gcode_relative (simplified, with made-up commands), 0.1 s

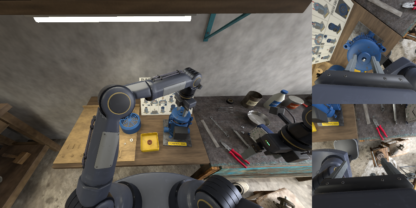R 173 -381 1171, 0 0 -100, 0 -100 0, 104. L 440 -162 1098, 0 0 -100, -90 -44 0, 43. Base. Camera 52 -5 1576, 69 -2 -73, -3 -100 0

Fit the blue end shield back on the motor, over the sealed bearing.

T2 G91 G1 X-0.2 Y0.0 Z-5.9 A0.0 B0.0 C0.0 S32.8
